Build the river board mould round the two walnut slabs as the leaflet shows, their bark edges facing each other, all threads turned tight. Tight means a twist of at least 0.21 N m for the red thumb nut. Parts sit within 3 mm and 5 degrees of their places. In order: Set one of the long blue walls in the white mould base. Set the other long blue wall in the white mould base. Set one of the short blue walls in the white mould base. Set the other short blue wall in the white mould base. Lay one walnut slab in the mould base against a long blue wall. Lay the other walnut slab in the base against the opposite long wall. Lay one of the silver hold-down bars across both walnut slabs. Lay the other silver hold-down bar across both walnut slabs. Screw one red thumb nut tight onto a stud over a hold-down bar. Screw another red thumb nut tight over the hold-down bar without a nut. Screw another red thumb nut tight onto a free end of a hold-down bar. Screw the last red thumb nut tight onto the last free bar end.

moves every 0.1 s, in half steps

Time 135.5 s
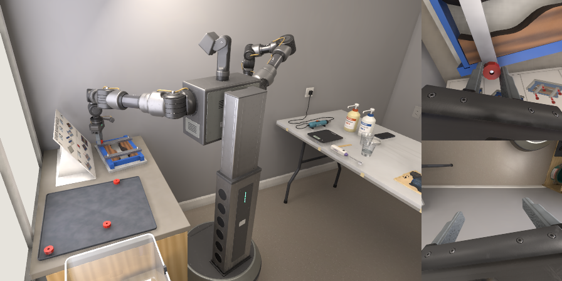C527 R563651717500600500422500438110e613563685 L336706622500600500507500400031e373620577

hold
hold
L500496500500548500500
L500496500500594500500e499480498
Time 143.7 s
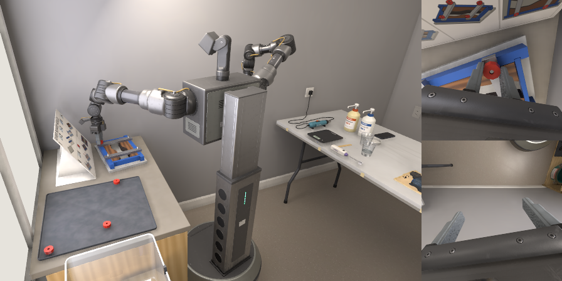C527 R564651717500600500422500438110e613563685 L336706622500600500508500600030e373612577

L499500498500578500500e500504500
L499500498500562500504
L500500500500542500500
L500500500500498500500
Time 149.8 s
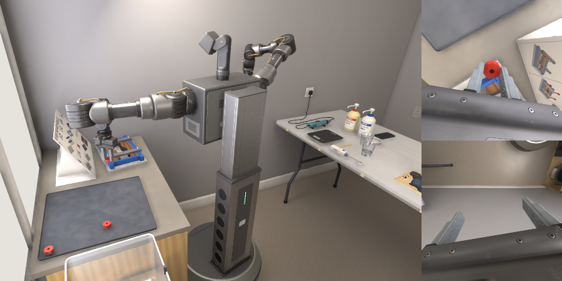C527 R564651717500600500422500438110e613563685 L368698562500600500405500531029e373612503

Re499500498 L438496591500572500500e468478594
L454506593501568502500e471478597
L468514594501564502500
L485514578501550502500
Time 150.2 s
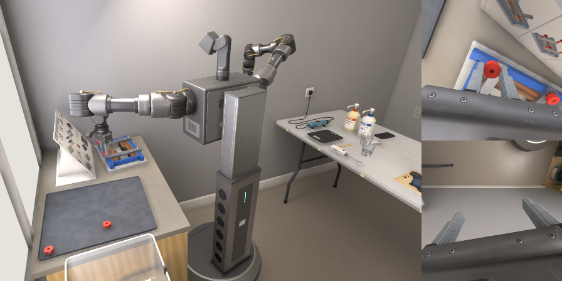C527 R564651717500600500422500438110e613563685 L359699581500600500428501570029e367608523

L494512557501534502500
L499506529503518501500
hold
hold
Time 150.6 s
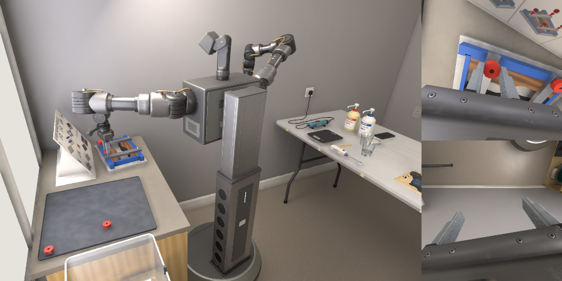C527 R564651717500600500422500438110e613563685 L359701586500600501437499578029e366609530

hold
hold
L501502502
L501504502
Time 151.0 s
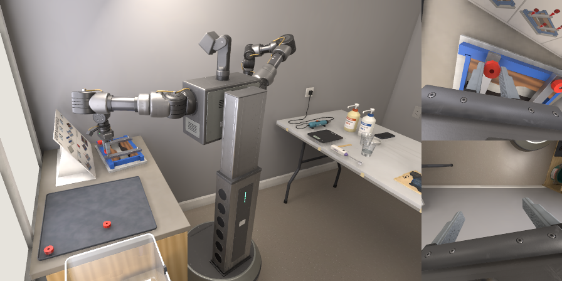C527 R564651717500600500422500438110e613563685 L359701586500600501437499578029e366609530

L501506502
L501508502
L501510502
L500510500
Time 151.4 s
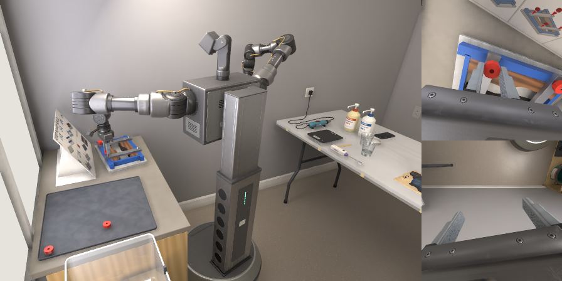C527 R564651717500600500422500438110e613563685 L359702586500600501437499577029e366609531

L500514500
L500512500
L500510500
L500508500
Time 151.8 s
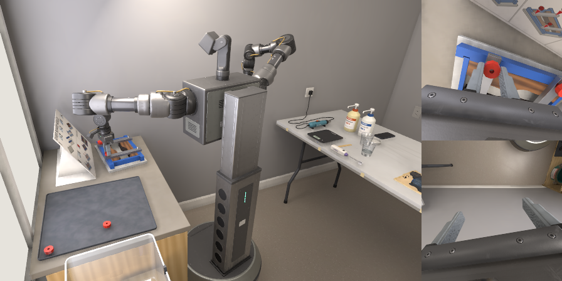C527 R564651717500600500422500438110e613563685 L359704586500600500437500577029e366611531

L500506500500526500500
L500504500500572500500
L500504500500610500500e500488506
L500504500500628500500
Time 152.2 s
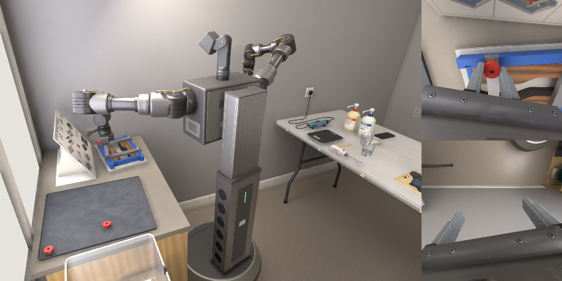C527 R564651717500600500422500438110e613563685 L359705586500600500482500598029e366610531

L500504500500630500500
L500504500500632500500
L500504500500632500500
L500504500500630500500e500488506
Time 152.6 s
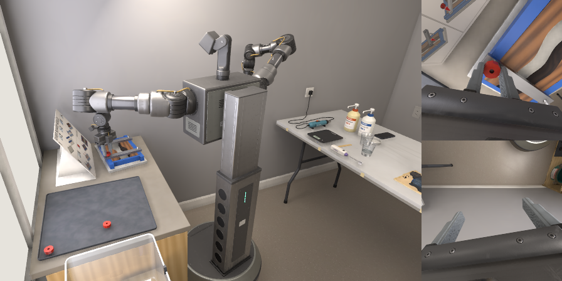C527 R564651717500600500422500438110e613563685 L359705586500600500565500576029e366608532

L500504500500630500500
L500504500500630500500
L501504502500632500500
L501504502500630500500
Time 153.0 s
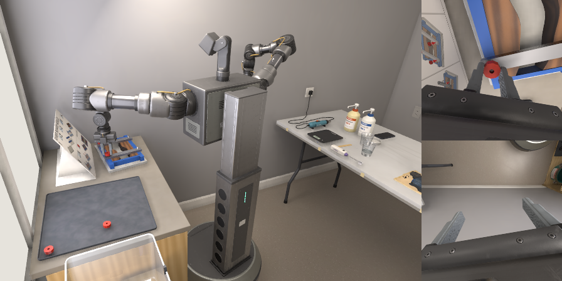C527 R564651717500600500422500438110e613563684 L359705586500600500600500500029e366606533

L501504502500630500500
L501504502500632500500
L501504502500632500500e499508498
L501504502500632500500
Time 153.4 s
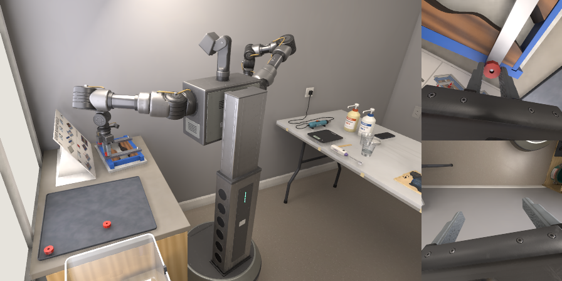C527 R564651717500600500422500438110e613563685 L359705586500600500564500423029e366605534

L501504502500602500510
L500502500500554500508
L500502500500488500500
L500498500500426500500
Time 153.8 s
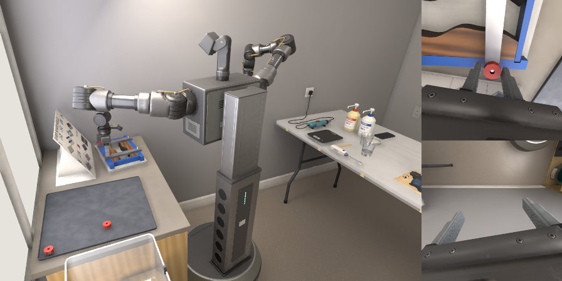C527 R564651717500600500422500438110e613563685 L359705586500600500545500411037e366606534

L500498500500386500500
L500500500500372500500
L500500500500370500500
L502500499500368500500e500508494
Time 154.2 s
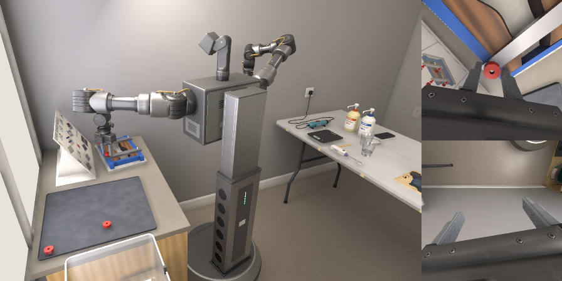C527 R564651717500600500422500438110e613563685 L359705586500600499597500475037e366609533

L500500500500368500500
L500500500500370500500
L500500500500370500500
L500500500501370502500e502508495
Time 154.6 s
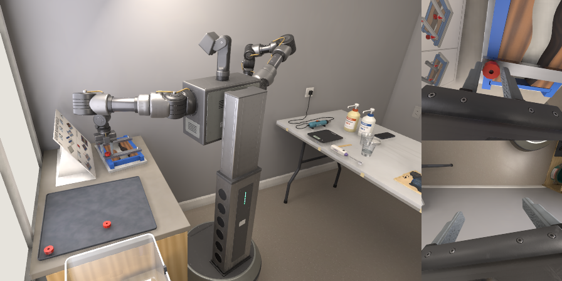C527 R564651717500600500422500438110e613563685 L359705586501600500580500559037e366611532

L500500500501368502500
L500500500500368500500
L502500499500368500500e499506498
L500500500500368500500
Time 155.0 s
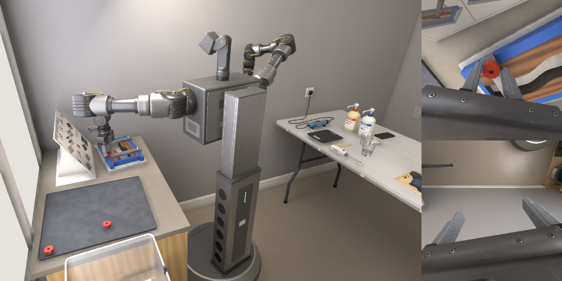C527 R564651717500600500422500438110e613563685 L359705586500600500504500600037e366612531

L500500500500370500500
L500500500500370500500
L500500500500370500500e498506501
L500500500500370500500
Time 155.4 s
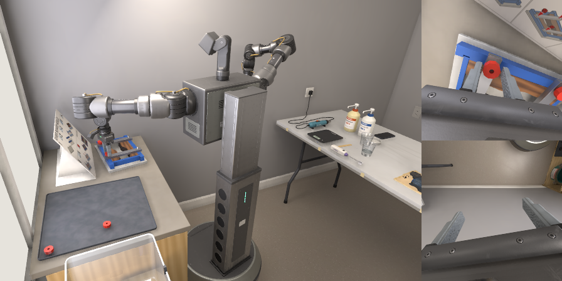C527 R564651717500600500422500438110e613563685 L359705586500600500426500567037e366614530

L500498500500370500500e500498500
L500500500500368500500e499496503
L500500500500368500488
L500500500500370500500
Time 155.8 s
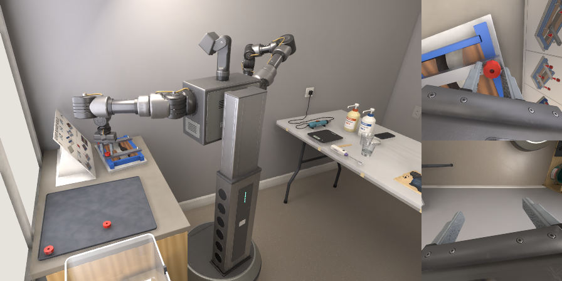C527 R564651717500600500422500438110e613563685 L359705586500600500401500484032e366614531

L500500500500396500500e500502500
L501500497500442500500
hold
L502500499500498500492
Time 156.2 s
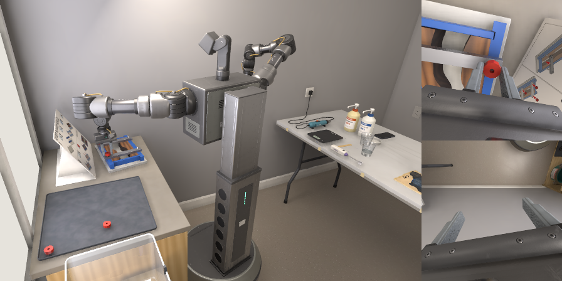C527 R564651717500600500422500438110e613563685 L359705586500600500414500450031e366614531

hold
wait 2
L502500499500546500500
L502500499500592500500
L502500499500618500500
